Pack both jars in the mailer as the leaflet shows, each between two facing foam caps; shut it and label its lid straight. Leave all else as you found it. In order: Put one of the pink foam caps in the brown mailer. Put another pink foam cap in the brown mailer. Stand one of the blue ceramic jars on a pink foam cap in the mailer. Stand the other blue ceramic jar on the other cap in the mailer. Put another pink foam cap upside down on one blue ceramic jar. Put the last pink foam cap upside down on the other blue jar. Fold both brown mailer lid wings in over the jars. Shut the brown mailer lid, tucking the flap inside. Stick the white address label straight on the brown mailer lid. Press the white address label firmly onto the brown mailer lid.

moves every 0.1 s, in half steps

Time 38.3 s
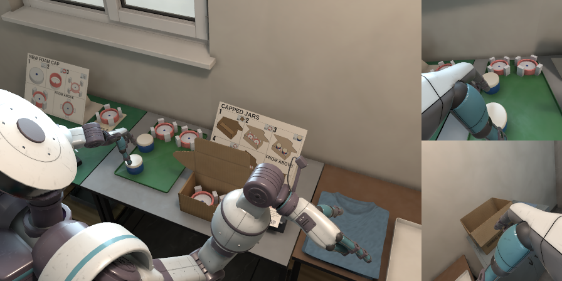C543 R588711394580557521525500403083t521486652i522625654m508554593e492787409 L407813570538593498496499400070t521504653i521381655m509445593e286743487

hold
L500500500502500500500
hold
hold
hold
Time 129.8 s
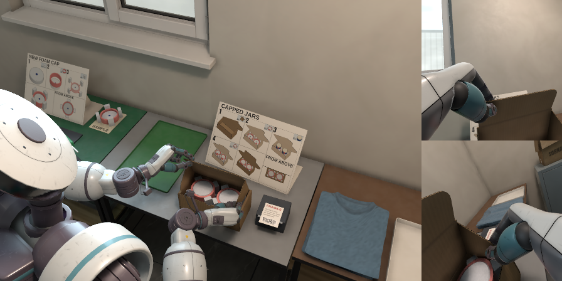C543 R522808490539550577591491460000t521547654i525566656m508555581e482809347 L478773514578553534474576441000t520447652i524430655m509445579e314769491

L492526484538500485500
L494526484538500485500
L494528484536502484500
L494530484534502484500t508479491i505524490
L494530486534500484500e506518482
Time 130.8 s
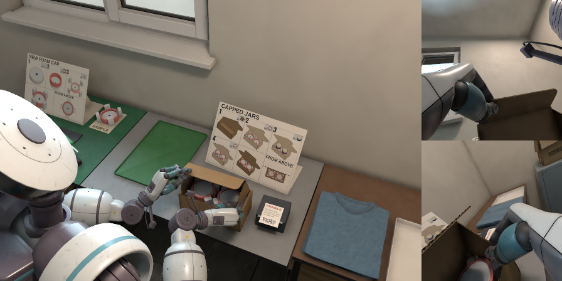C543 R522808490539550577591491460000t521547654i525567656m508555581e482809347 L475784508586509551496599490000t524446652i524429655m509444579e316782477

L500536502518500494500
L500534504514500494500
L500532504512500496500t505481492i504523491
L500522502504500500500t503491497i502511497
L498506502494500504500t501500500i499500500
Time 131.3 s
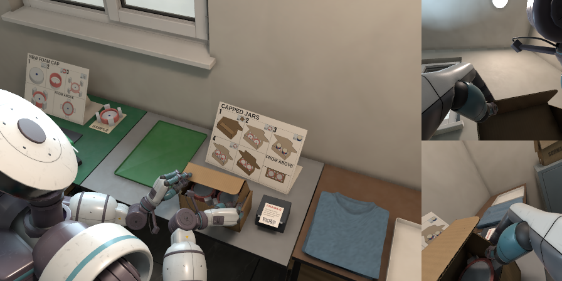C543 R522808490539550577591491460000t521547654i525567656m508555581e482809347 L475789508586501551500600499000t523447652i524428655m509444579e320784477

L496492498484500508500t501500500i500499500
L496484494480500510500t501500500
L496482492480500510500t500501499i500501499
L494480492480500510500t500502500i500501499
L492478488476500512500t500507500i500498499m500500501
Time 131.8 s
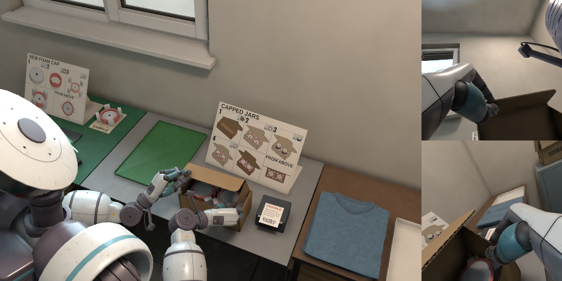C543 R522808490539550577591491460000t521547654i525566656m508555581e482809347 L475785507585516550492598482000t524448652i524424655m509444579e315782476

L490474482472500514500t498513501i499494499m500502505
L488472476470500514500t498516501i499490498m500504507
L486470472470500514500t498515501i498488499m500500506
L488470474470500514500i499490499m499500508
L492468480470500514500i500497500m499499507
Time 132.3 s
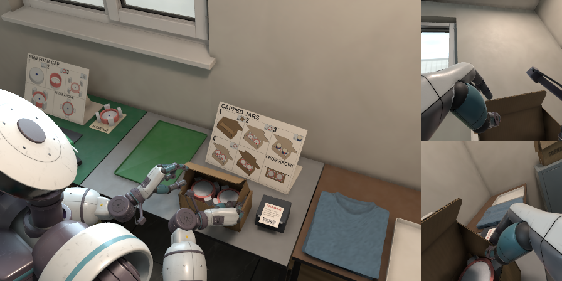C543 R522808490539550578591491460000t522547654i525566656m508555581e482809347 L472779500582538542481588457020t521468653i522409654m508446589e308781472

L504468490468500514500t500502500i500503501
L518462504468500516500i500506501m500499502
Rt500508497i501492498 L530460516466500516500t500501500
L536460522466500516500i500503500e549470577
L538462525466500516500
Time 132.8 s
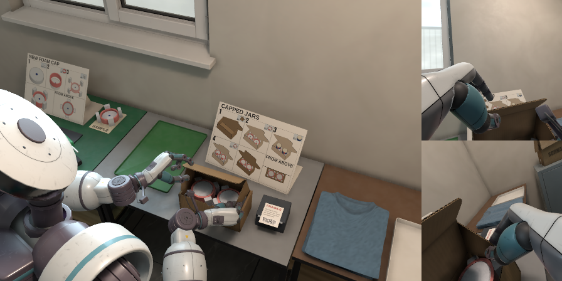C543 R522808490539550577591491460000t522546654i525566655m508555581e482809347 L478771502576559528471569434019t521469653i522414655m508446592e314776483

L538460525468500518500
L538466527468500516500
L538478525468502516500t500502500i500499500
L538496527468502516500t500505500i499496500
L540508527470500514500t500506500i499495500e553480543
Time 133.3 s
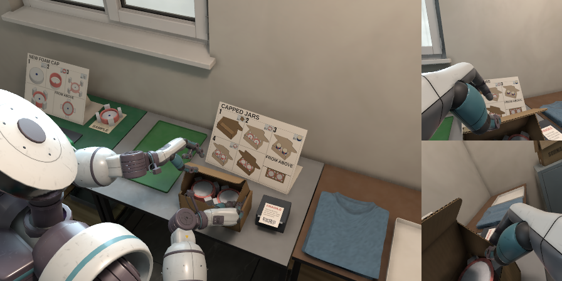C543 R522808490539550577591491460000t522546654i525565655m508555581e482809347 L487766508567573509463544418023t521472653i522412655m508446593e329769498

L540516527472500514500
L538520529472500514500
L538522529472500514500i500499500
L540526531472500514500t500496500
L534522526480498510500t501493500
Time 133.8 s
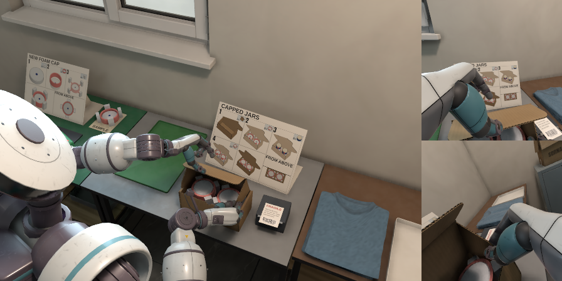C543 R522808490539549577591491460000t523546653i525565655m508555581e482809348 L496771513558581489459517411036t520483653i522409655m508445593e341766506

Lt502490500
L508506506500498500500t502488500
Lt502487499
Lt503488499
Lt503488499
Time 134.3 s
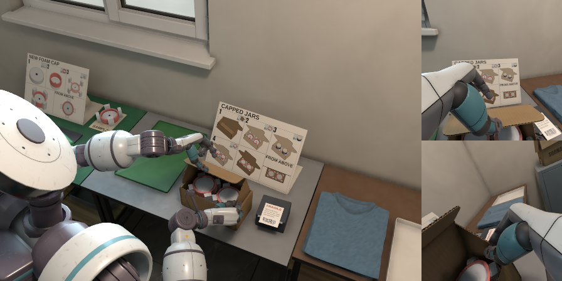C543 R522808490539549578591491460000t523546653i525565655m508555581e482809348 L497772514557581487459515410031t520479654i522409655m508445593e344765507

Lt503488498
L502502502502500498500t503488498
L498496496500506498500
Rt497508497 L496488492500512500500
L494482492500514500500t502495499
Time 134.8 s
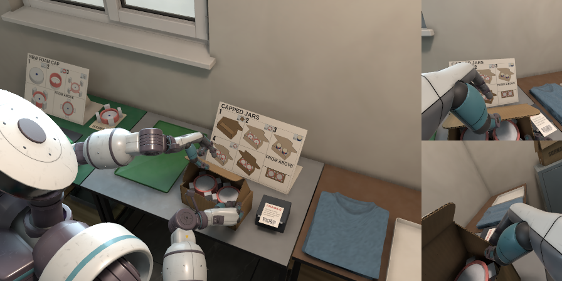C543 R522808490539550577591491460000t523546653i525565655m508555581e482809347 L497770513556581483453514413020t523468652i522409655m508445593e343764508

L494480496500512500500t501499500e486472516
L496476504498508500500t499506501
L500476512t498508501
L504480518498502502500t498507501
L508486524498500502500
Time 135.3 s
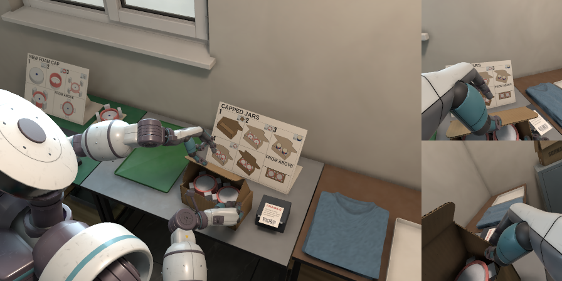C543 R522808490539550577591491460000t523546653i525565655m508555581e482809347 L496764515555581480449513415027t522474653i522409655m508445593e342758511

L512492528
L512504528496500500500
L512512524496500502500
L508520518
L508526512498500502500
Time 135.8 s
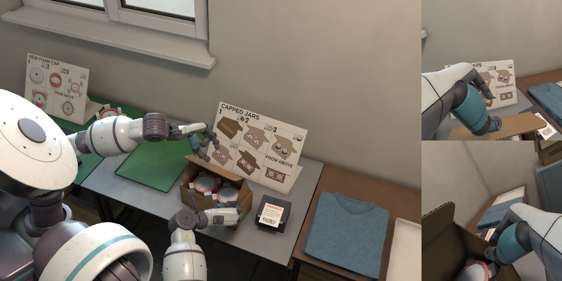C543 R522808490539550577591491460000t523546653i525565655m508555581e482809347 L499767521553582478449510415028t521475653i522409655m508445593e344757513

L504526510
L502514506
L500504502
hold
hold
Rt498513496i502491497 L500510500500502500500
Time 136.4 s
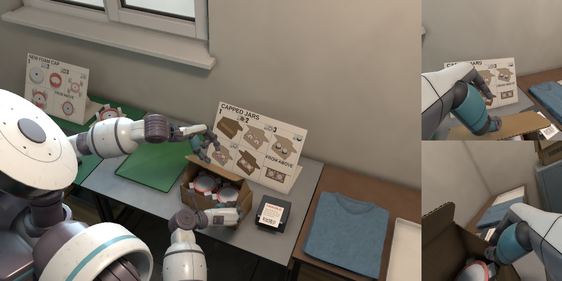C543 R522808490539550577591491460000t523546653i525565655m508555581e482809347 L499769522553582477449510415028t521475653i522409655m508445593e345758512

Rt499523492i504480492m500500501 L498518498500504500500t500501500i500499500
Rt501535485i506468485 L496522498502506498500t500502500i500498500
Rt501539482i504465482m500501499 L494520498502506498500e484498498
L494522496504504496500e482502494
Rm500501498 L494524494508502494500t499502500
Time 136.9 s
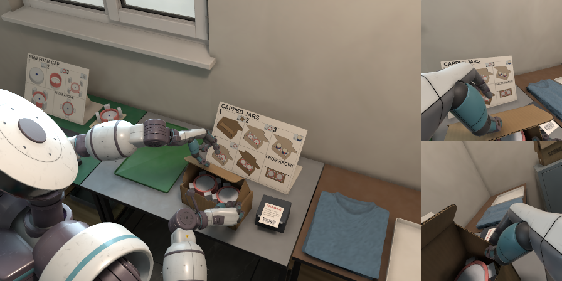C543 R522808490539550577591491460000t522547653i525564655m508556580e482809347 L499774521554581477446513417030t522476653i522407655m508445593e342759511

Ri507465481 L494526490508500494500t499504500i499498500
L494526490508500494500t499505500
R500500500 L496528492506500496500t498505500
L498530496506500496500t498505500
L500530498
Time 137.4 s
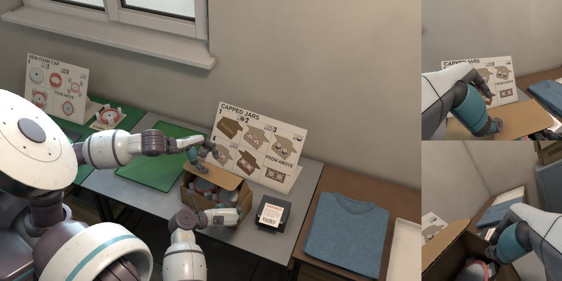C543 R522809490539550577591491460000t522548653i525565655m508556580e482809347 L497780520557580482446520418033t523478653i521405655m508446593e338763507

L500530500t498502501i500501500
L502528500502500500500t498501501
L502528500t498500501i500502500
L502524500502500498500t498498500i500504500
L502520500504500498500t499491498i501511498m500500498
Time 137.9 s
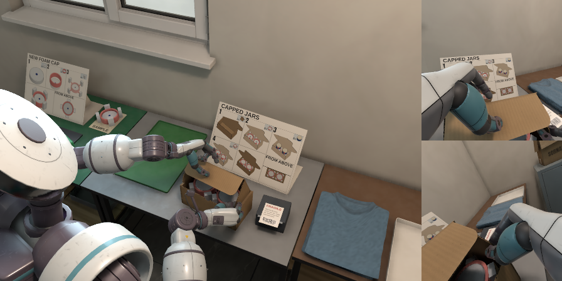C543 R522808490539550577591491460000t522548653i525565655m508556580e482809347 L498786520557580482446521418028t523475654i522408655m508446592e338766505

L502518500t500480496i503521496m500501496
L502518502504500498500t500477495i503522495
L502518502t500477494i503520494m500500496
L502522500504500498500t499486496i502515496m500500496
L500522500506500496500t498492498i502512497m500500496
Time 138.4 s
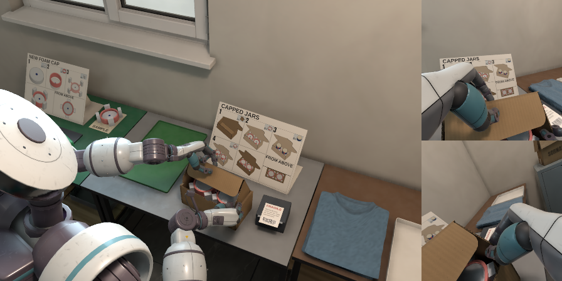C543 R522809490539550577591491460000t522548653i525565655m508556580e482809347 L498788520559579485446525419003t525457650i524422652m509446586e337768503

L500526500506500496500t498497500i501509499m500500496e494512488
L500530500506500498500t498499500i501505500m500500496
Rt502529488i505472487m500500499 L502528500504500498500t497504501i500502500m500500496
Rt501510497i502490497 L500524498t496508502i499500500m500499497
Rt500499500i500501500m500500501 Lt496508502i499500500
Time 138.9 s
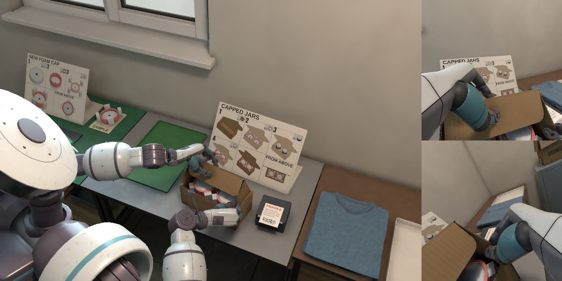C543 R522809490539550577591491460000t521547653i525566655m508556579e482809347 L498791521562578488447529420010t524462652i523418654m509445580e336770501

Rm500500501 Lt497506501i499500500m500499500
Lt498504501i500500501m500500502
Rt501501499i500503500 Li500499501m500500504
Rt501499499i499509501 Lt498502500m500501506
Rt501496499i498512499m500499504 Lt498502500m500501506
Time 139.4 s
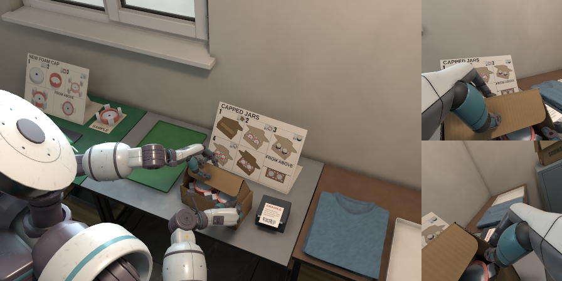C543 R522808490539550578591491460000t522543653i525567656m508556580e482809347 L498791520561578488447530420018t523468653i523414655m509446583e336770501

Rt500492499i498516497m500498508 Li500500499m500500506
Rt500490500i498518498m500499509
Ri499509500m500500506 Lt498499500i500502499m500499505
Rt500497500m500499504 L504512504498500500500t499495499i501506499m500499503
Rm500500503 L504514502500500500500
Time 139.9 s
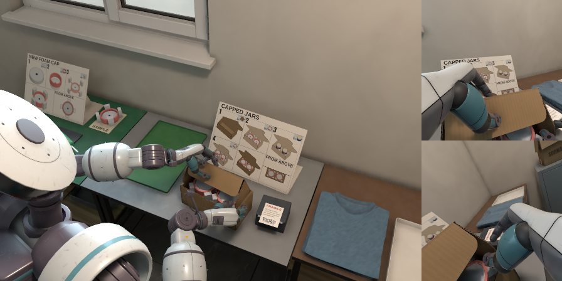C543 R522808490539550577591491460015t522533653i523584654m509554591e482809347 L498791520561578489447530420019t523469653i523413654m509446586e336770501

L502516498504500496500
R502500500t500500501m500501502 L498520494508500492500
R496494488e508498488 L496522490510500490500
R490486476 L494524488512502490500m500500502
R484480464 L494522488512502490500
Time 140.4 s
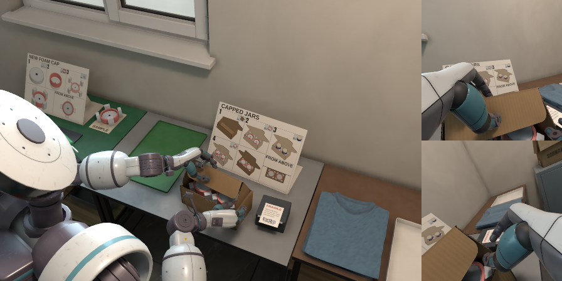C543 R520806486539550578591491460015t522533654i523583654m509555593e483809345 L496793518566575497450541424018t523468653i523414654m509446586e333775495

R483476458498498496500 L494522488512500490500
R490484464494492486500 L494520488512500490500
R504492476490488474500e543484457 L496520490512500490500
R516500482486482464500e563474455 L496518492512502490500
R522502484485478458500e573466447 L496518492512502490500
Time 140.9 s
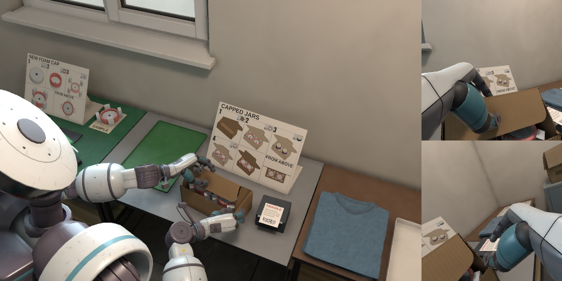C543 R520803479541548577591470471015t522533654i523583654m509555593e489806334 L495795516572570505453553430018t523468653i523414654m509446586e330783485

R528504484483474456500e579458443 L496518492512500490500
R532504484481472454500e583452443 L496518490512500490500
R536506482481470454500e587444443 L496518490512500490500
R538506481481470456500e589436443 L496518492510500490500
R544506479483468458500 L498514494506500494500
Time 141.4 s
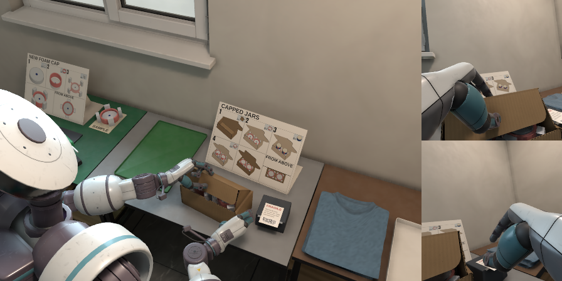C543 R529804474541545579575433499015t522533654i523583654m509555593e510793320 L493798514576563512457563436018t523468653i523414654m509446587e328791473

R552504479483466458500
R560506475483464460500
R566506473483466460500
R564508475485470462500e571416461
R554508479486476468500e556430475
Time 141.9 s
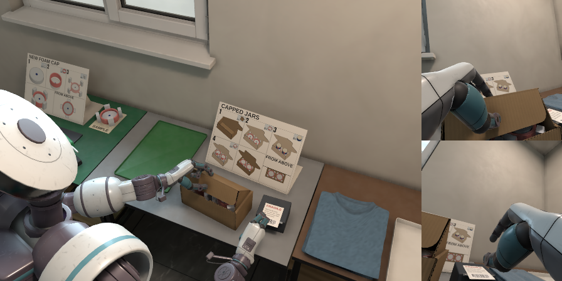C543 R544805468534544583543414527015t522533654i523583654m509555593e530773308 L493798513577563512458564436018t523468653i523414654m509446587e328792471

R538506487488482476500
R522504492492488484500
R512502496496494492500
hold
hold
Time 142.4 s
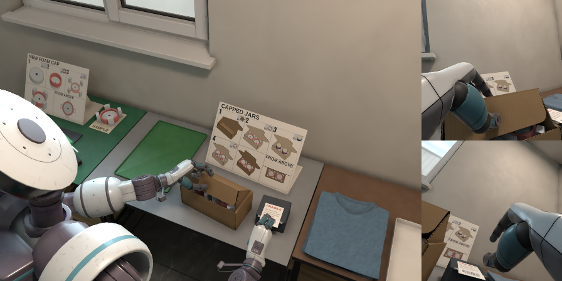C543 R548805466533544584532412534015t522533654i523583654m509555593e535766305 L493798513577563512458564436018t523468653i523414654m509446587e328792471

hold
hold
L500506500504500496500
L496510498506500494500
L494514496506500494500
L492512498506500494500t500497500i500506499
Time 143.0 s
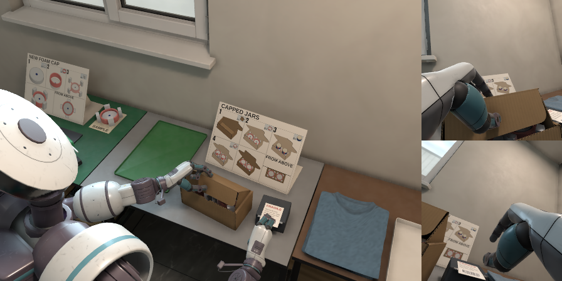C543 R548806466533544584532412534015t522533654i523583654m509555593e535766305 L493799513578560515460568438018t523468653i523414654m509446587e328795465

L492514498506500496500
L492512496506500496500
L492510494
L492510494502500498500t499496499i500506499e496508478
Lt499495499i501508499m500500499e498504488
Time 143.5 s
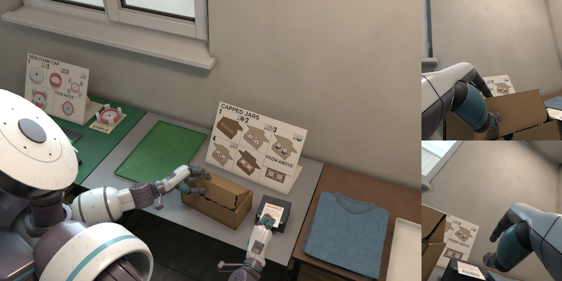C543 R548805466533544584532412534015t522533654i523583654m509555593e535766305 L491802511580558517461571441017t524467653i522414654m509446587e327798458

Lt499494499i501509499m500499498
Lt499494499i501510498m500500497
Lt499493499i501510498m500500496
Lt499495499i501507499m500500496
Lt499498499i501505499
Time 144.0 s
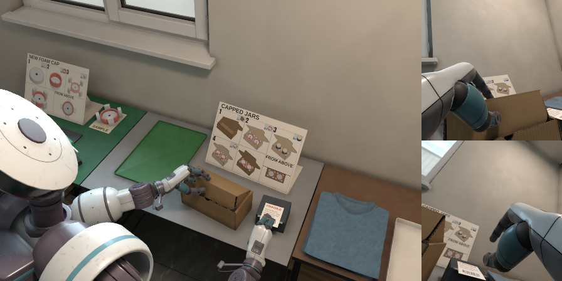C543 R548806466533544584532412534015t522533654i523583654m509555593e535766305 L491802511580558517461571441014t524466653i523417655m509446582e327798458

L500500500t498500500i500503500
L500498500494500504500t498501500i500502499m500500502
L500494500486498510500m500500504e487464564
L500492502480498514500i500501500m500500505
L500494500478500514500t498500500m500500504
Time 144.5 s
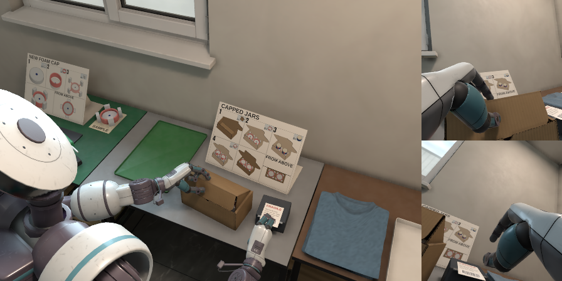C543 R548805467533544584532412534015t522533654i523583654m509555593e535766305 L491801511576564511458562434016t522467653i523416655m509446586e326793467

L500494498478500514500m500500503
L500494498478500516500t499502500i500499500m500500503
L500494500484500512500i500499500m500500503
Lm500500503
Lm500500503
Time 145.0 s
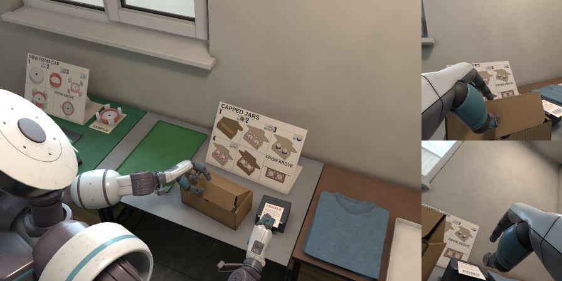C543 R548806467533544584532412534015t522533654i523583654m509555593e535766305 L491800510570571502453549426019t521469653i523414655m509446591e325784480

Lm500500503
L500500500502500500500
L500504500508500494500i500501499
L500506498514502492500
L500504498504502498500
L500496500492500506500
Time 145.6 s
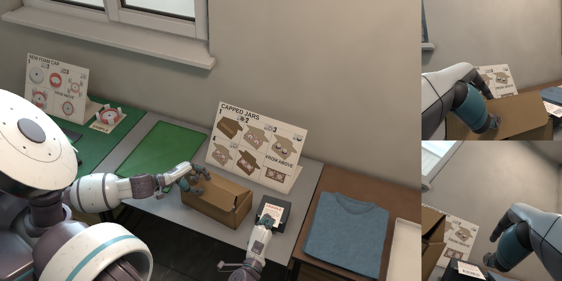C543 R548806466533544584532412534015t522533654i523583654m509555593e535766305 L490800510572569505454554429019t522469653i522413654m509446593e325786477

L502494504490500508500i500502500
L500502500494500504500
L500502500
Li500502500
hold
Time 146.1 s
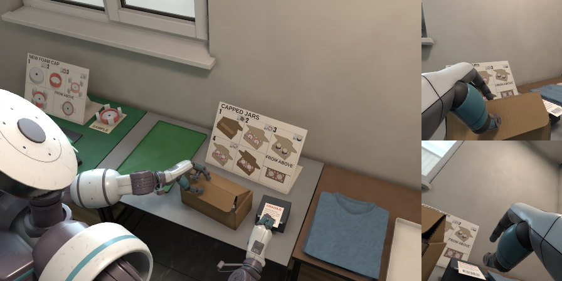C543 R548806466533544584532412534015t522533654i523583654m509555593e535766305 L490799510570571502452549427020t522470653i522414655m509446593e325784481

hold
L502500504i500503500
L504498506t499498500
L504498506504500498500
L504502504508500496500t499497500
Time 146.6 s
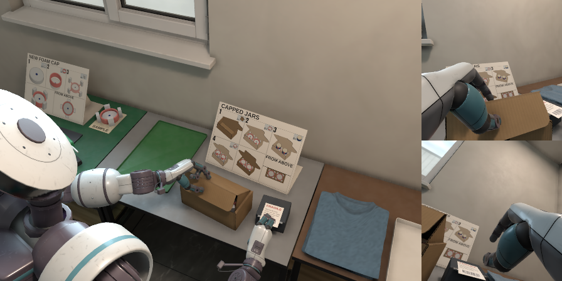C543 R548805466533544584532412534015t522533654i523583654m509555593e535766305 L491799511570571503453550427020t522471653i523416655m509446593e326784481

L502506502512500492500t499496500
L502506502516500490500
L502506500516500490500
L500508500512500492500i499500500
L498510498508500494500
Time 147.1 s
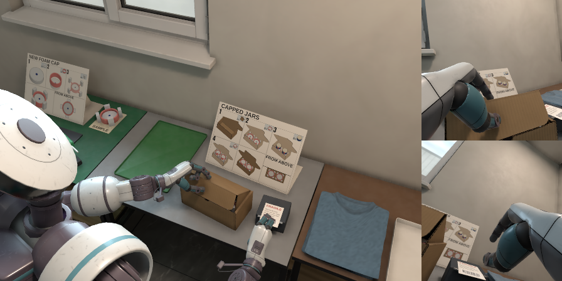C543 R548805466533544584532412534015t522533654i523583654m509555593e535766305 L491800511575565510456561434018t522469654i522415655m509446593e325790472

L498512498506500494500e500516472
L498512496506500496500e500516474
L498510498i500500499e500514476
L500510498e500508486
L500506498498500502500t498500499e500498502
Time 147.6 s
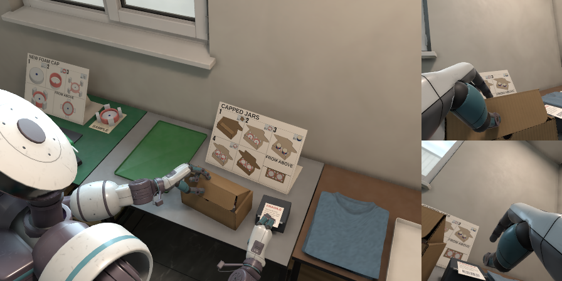C543 R548805466533544584532412534015t522533654i523583654m509555593e535766305 L490801510576563512457564436018t522468654i522412655m509446593e325793467

L500504498492500504500i500504499e498486522
L500502498488500506500i500505500
L500500500486500508500t499501500
L500502498488500510500t500501500i500506500
L500502500492500508500
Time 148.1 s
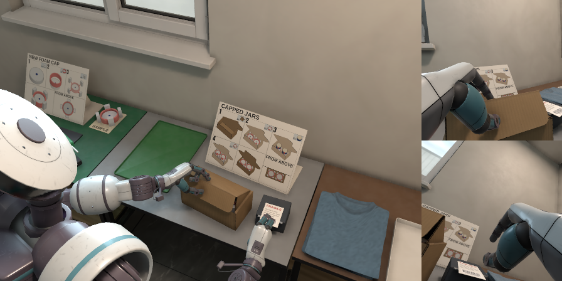C543 R548806466533544584532412534015t522533654i523583654m509555593e535766305 L490801510573569506454555430020t520470653i522414655m509446593e325788475

Li500505499
hold
Lt500498500
hold
L502498500498500500500t501497500
L502494502496500502500
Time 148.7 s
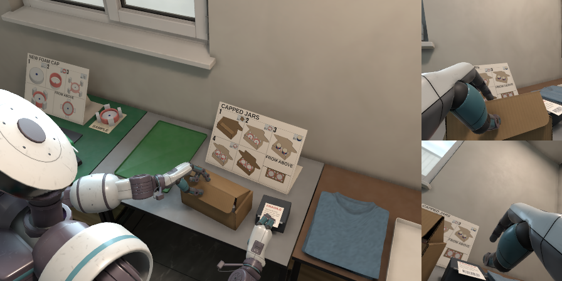C543 R548806466533544584532412534015t522533654i523583654m509555593e535766305 L490801510572569505454553429020t521471653i523415655m509446593e325786477

L504490504496500502500
L504488506
L504492506t500497500
L506494506504498498500i500501500
L506498506508498494500
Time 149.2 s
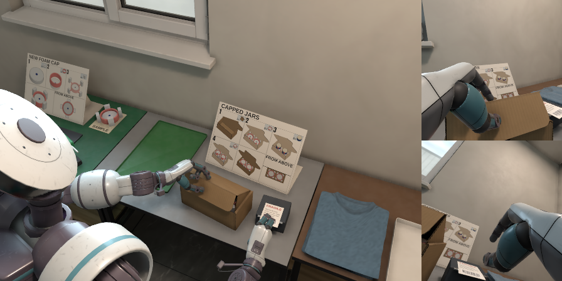C543 R548805466533544584532412534015t522533654i523583654m509555593e535766305 L491799511571570505454552429018t522470654i523417654m509446593e326785479

L504502504512500492500t499497499
L502504502514500490500i499500500
L502506502516500490500
L502508502516500488500i500499500e505534446
L502508502516500488500
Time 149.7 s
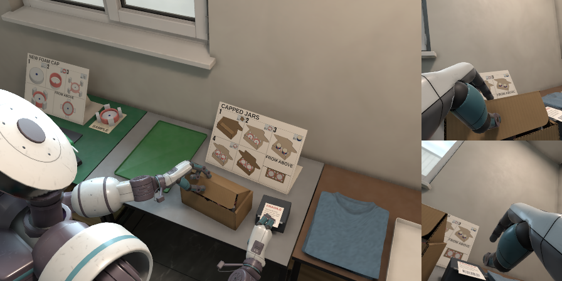C543 R548805466533544584532412534015t522533654i523583654m509555593e535766305 L492799512576563512458564435017t522468653i523416655m509446593e326791470

L502510502512500492500i500499500
Lt498500500i500499500
L502504502504498498500
Lt498501500
hold
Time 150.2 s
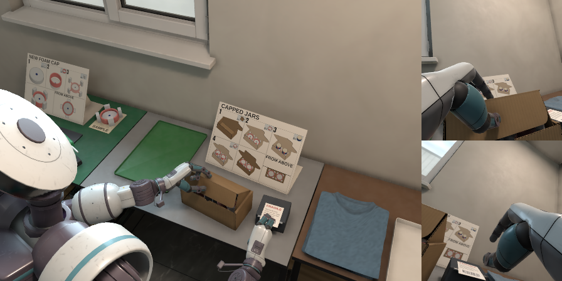C543 R548806466533544584532412534015t522533654i523583654m509555593e535766305 L492799512579560516460569439017t522468653i523415655m509446593e327795463

L500502502t498501500
L498506502502500498500
L498510500506500496500
L498512498508500494500t498501500
L498512498508500494500t497501500
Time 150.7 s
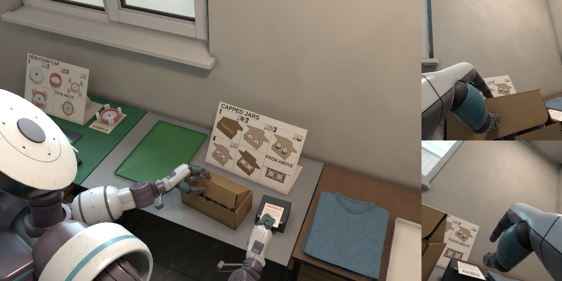C543 R548806466533544584532412534015t522533654i523583654m509555593e535766305 L491800512580557518462571441019t522469653i523414655m509446593e328798458

L498512498
L498510500502500498500
L498508500500500500500
L498508500498500502500t498499500
L500502498492500504500
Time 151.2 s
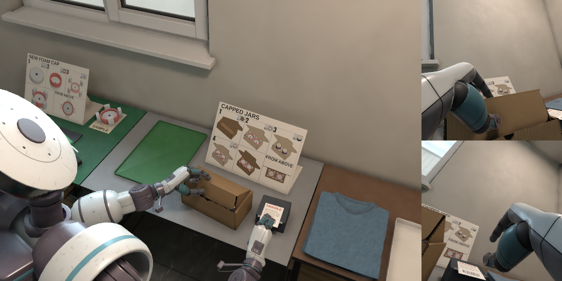C543 R548806466533544584532412534015t522533654i523583654m509555593e535766305 L491802511581556518463573442020t521470653i523414655m509446593e328800454

L500500500488500508500i499502500
L500498500486500510500
L500498500486500510500
L500498500484502510500t500497500i500503499
L500496500484502512500t501499500e491456572
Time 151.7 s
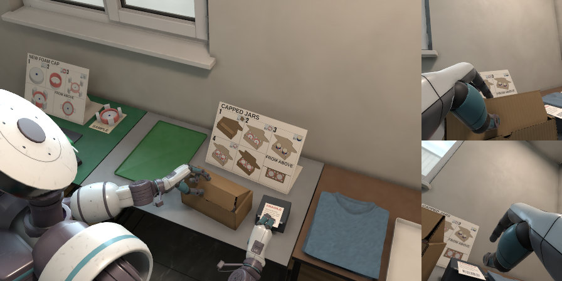C543 R548806467533544584532412534015t522533654i523583654m509555593e535766305 L491802510577563511458562434020t519469653i522413655m509446593e325792468

L500496500484500512500t502500500i500504499
L498496500484500512500
L498498498
L498500498496502504500
L500502498
